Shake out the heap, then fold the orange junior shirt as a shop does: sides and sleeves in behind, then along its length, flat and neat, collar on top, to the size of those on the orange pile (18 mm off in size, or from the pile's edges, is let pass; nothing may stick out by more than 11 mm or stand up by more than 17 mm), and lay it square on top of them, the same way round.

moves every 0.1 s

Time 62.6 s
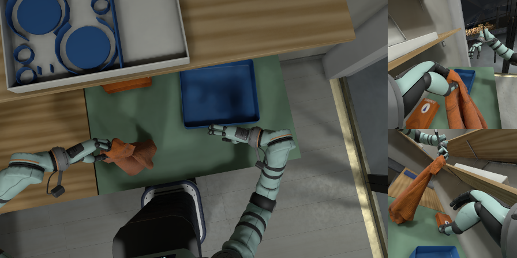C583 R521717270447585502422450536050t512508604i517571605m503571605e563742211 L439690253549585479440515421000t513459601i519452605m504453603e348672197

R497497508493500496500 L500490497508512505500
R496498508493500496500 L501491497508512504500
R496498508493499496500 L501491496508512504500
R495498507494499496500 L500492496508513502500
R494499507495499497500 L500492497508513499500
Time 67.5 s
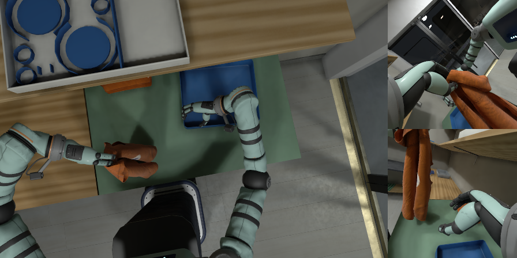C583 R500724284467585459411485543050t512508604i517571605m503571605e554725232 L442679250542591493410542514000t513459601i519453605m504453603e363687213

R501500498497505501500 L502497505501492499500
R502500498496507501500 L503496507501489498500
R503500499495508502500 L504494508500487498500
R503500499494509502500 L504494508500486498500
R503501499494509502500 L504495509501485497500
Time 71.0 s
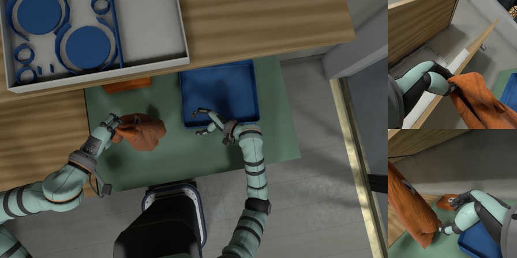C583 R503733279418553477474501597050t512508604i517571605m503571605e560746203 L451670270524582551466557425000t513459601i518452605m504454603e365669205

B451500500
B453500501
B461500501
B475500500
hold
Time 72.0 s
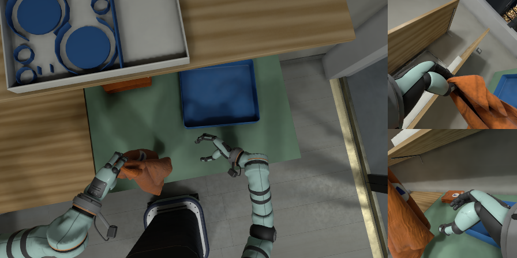C583 R507732258418553478474500597050t512508604i517571605m503571605e564745182 L455669248524582552466557426000t513459601i518452605m504454603e369669183

hold
hold
hold
hold
hold
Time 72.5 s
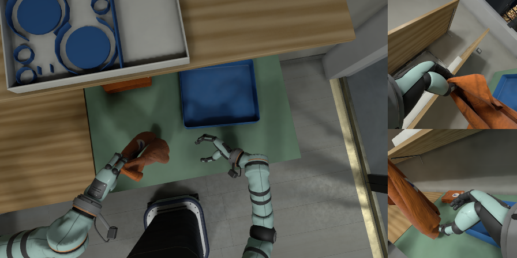C583 R507732258418553478474500596050t512508604i517571605m503571605e563745182 L455669248524582552466557426000t513459601i518452605m504454603e369669183

hold
hold
hold
hold
hold
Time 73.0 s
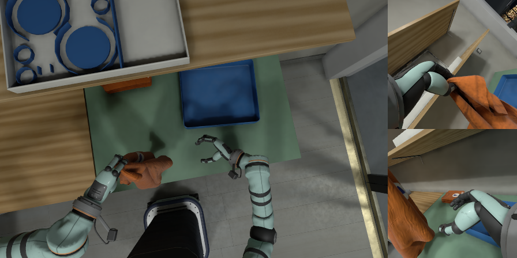C583 R507731257418553478474500597050t512508604i517571605m503571605e564745182 L455669247524582552465557426000t513459601i518452605m504454603e369669183

Re515490500
Re534476498
Re540467499
Re537462500
R500498498e531460502
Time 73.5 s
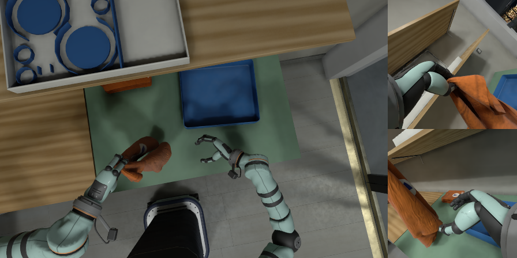C583 R507732257418553478474500596050t512508604i517571605m503571605e579732181 L455669247524582552465557426000t513459601i518452605m504454603e369669183

Re525458504
Re520458505
Re515459506
R500499498500501500500e510468504 L499498499500499500500
R500499497500503501500 L500498500501497500500
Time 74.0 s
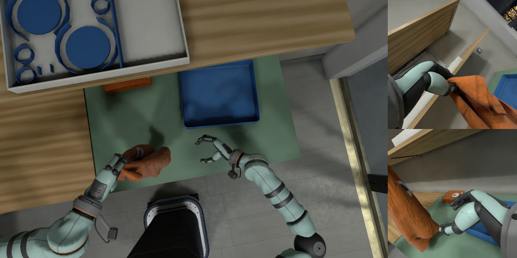C583 R507732257418553479475500597050t512508604i517571605m503571605e590710183 L455669248523582552466557425000t513459601i518452605m504454603e370669183

R499500494500505502500 L500498501501495500500
R497502492500508502500 L501498503501493500500
R496503491500511502500 L502498505501491500500
R495504491500513503500e507485494 L502499507501490500500
R493504489500513504500e505493494 L501499508501489499500
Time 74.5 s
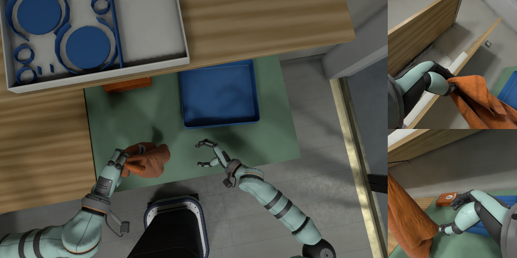C583 R505734254413549495495500600050t512508604i517571605m503571605e594704179 L456669252515581557478559422000t513459601i518452605m504454603e375667186

R489503486500512504500e502516490 L501499509502488499500
R487503487501513504500e496546484 L502499509502487500500
R489502490501515505500 L503498509501487500500
R490502491501516505500 L503499509501487500500
R489502491501516504500 L502498509502487500500m500507497
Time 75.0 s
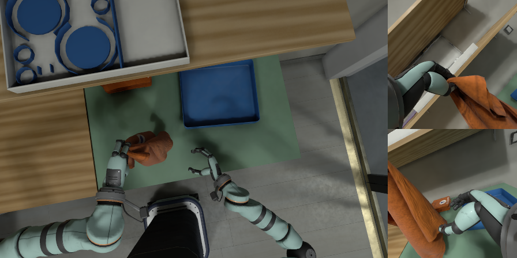C583 R500736249411542517518499598050t512508604i517571605m503571605e590727170 L457669258502580560496560420000t513459601i518452605m504454603e385664190

R487502491500515504500 L502498509502487500500
R485502491501515504500 L502498509501487500500
R484502491502515503500 L502499510501487500500m501507497
R483502491502515503500 L503499510502486500500
R481502491502515503500 L503499510502486500500
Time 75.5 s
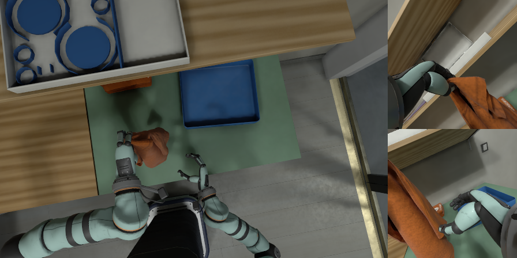C583 R492738246418534546549500587050t512508604i517571605m503571605e569753161 L459669265485578560519562424000t513459601i518452605m504455603e399663194

R479502492502515502500e450528486 L503498510501486500500
R478501492502515502500e450522487 L502498511501486501500t504474484
R476501492502515503500e449518487 L502498511501486501500
R476501493502514503500e454513491 L502499510501487500500
R478500494502513502500e460508493 L503498509502488500500i498524487
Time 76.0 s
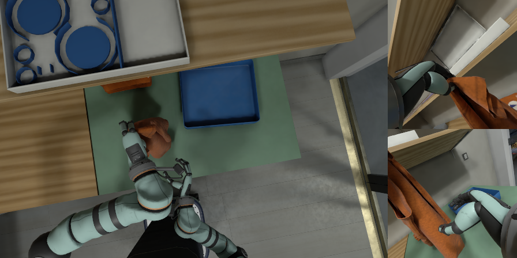C583 R480739243433528568571500570050t512508604i517571605m503571605e541765154 L460669271469578555538563432000t513459602i518452605m504455603e416662195

R480500495502511501500 L502498508501490501500m500508496
R485500496501508501500 L502498505501493500500
R490499497501505501500 L501498502501495500500
R494498497 L500498500i498525487
R498498498500501500500
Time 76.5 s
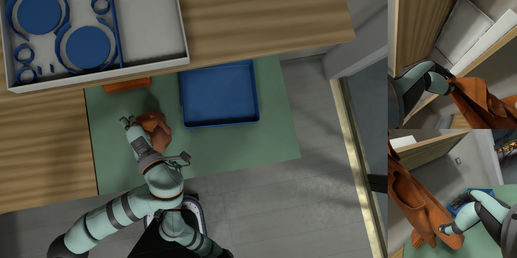C583 R474739242440526576578500562050t512508604i517571605m503571605e528767151 L461669274463577552544564437000t513459602i518452606m503455603e426663194

hold
Lt505474483
hold
hold
hold
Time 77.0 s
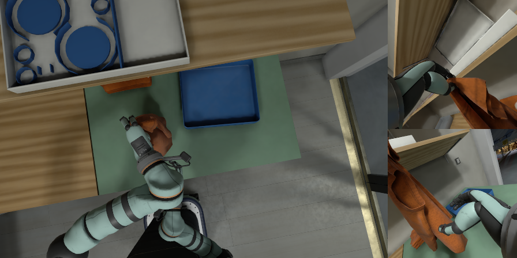C583 R474739242441526576579500562050t512508604i517571605m503571605e528767151 L461669274463577552544564437000t513459602i518452606m503455603e426663194

hold
R499499499 L499498497
hold
hold
hold
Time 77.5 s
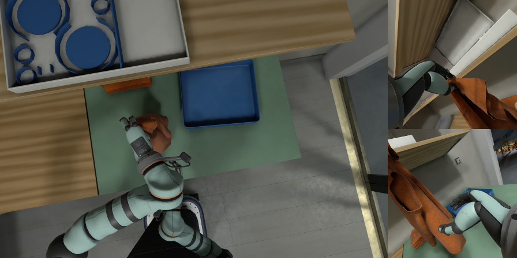C583 R474740242441526576579500562050t512508604i517571605m503571605e528767151 L461669274463577552544564437000t513459602i518452606m503455603e426663194

hold
hold
hold
hold
hold
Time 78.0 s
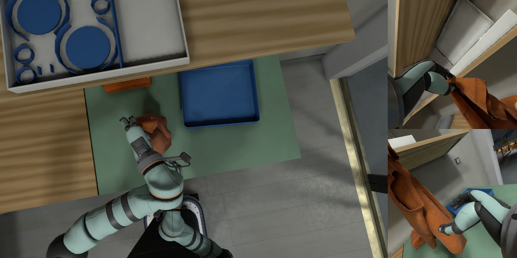C583 R474740242441526576579500562050t512508604i517571605m503571605e528767151 L461669274463577552544564437000t513459602i518452606m503455603e426663194

hold
hold
hold
hold
hold
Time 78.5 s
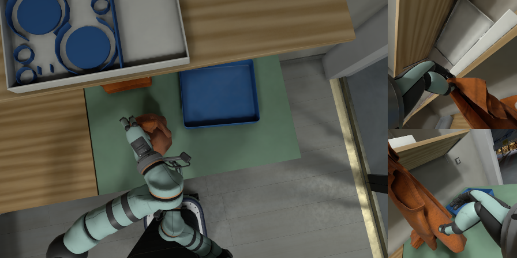C583 R474740242441526576579500562050t512508604i517571605m503571605e528767151 L461669274463577552544564437000t513459602i518452606m503455603e426663194

hold
hold
hold
hold
hold
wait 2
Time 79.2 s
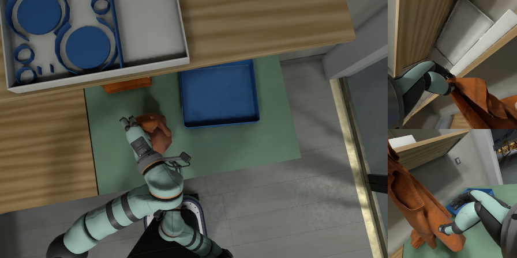C583 R474740242441526576579500562050t512508604i517571605m503571605e528767151 L461669274463577552544564437000t513459602i518452606m503455603e426663194

hold
hold
hold
hold
hold
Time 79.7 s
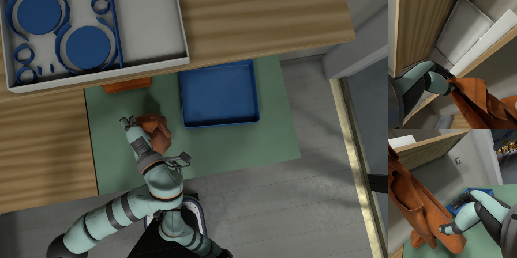C583 R474740242441526576579500562050t512508604i517571605m503571605e528767151 L461669274463577552544564437000t513459602i518452606m503455603e426663194

hold
hold
hold
hold
R497500500
R495502501501499500500t500502500i500499500
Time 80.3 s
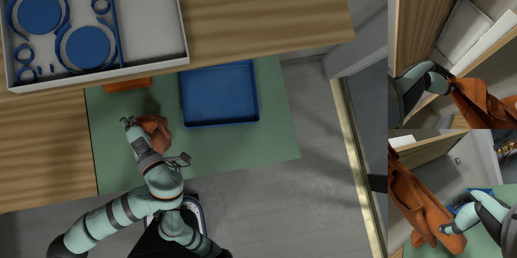C583 R473740242440526576579500562050t512508604i517571605m503571605e528767151 L461669274463577552544564437000t513459602i518452606m503455603e426663194

R491504503501498500500t500501500m500499500
R488505505500497501500t500502500i500497500m500497500
R486506506500497501500t500506500i500497500m500498500
R485507507501497500500t500502500m500498500
R485506508501496500500t500505500i500497500m500498500e500497513
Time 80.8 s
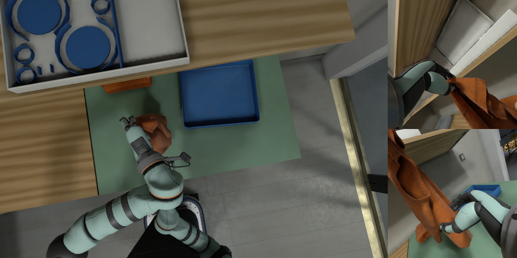C583 R466744246436525573575500566044t513512604i517567605m503568605e527766154 L461669274463577552544564437000t513459602i518452606m503455603e426663194

R485506509501496500500t501510499i500493500m500495499e500496515
R485506510500497500500t500501500i500499500m500499500e498496514
R486505510500497501500m500499500e496497513
R486504510i500502500
R486504511500499500500
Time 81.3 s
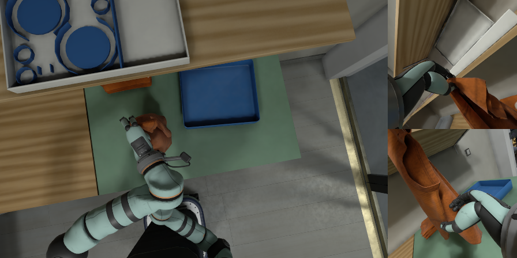C583 R458748253432524570572500570039t513514604i517566605m503566605e525764161 L461669274463577552544564437000t513459602i518452606m503455603e426663194

R486503511 L499498498
R486503511
R488503511
R490502510
R492500507
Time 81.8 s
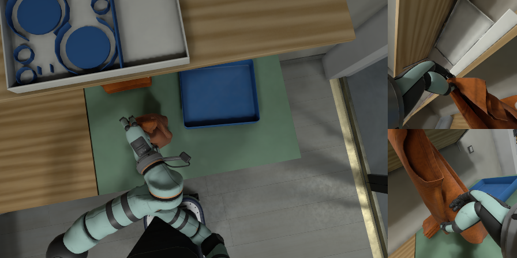C583 R452750260432524570572500570040t512513604i517565605m503566605e519762167 L461669274463577552544564437000t513459602i518452606m503455603e426663194

R495499504
R498499502
Re502498505
hold
hold
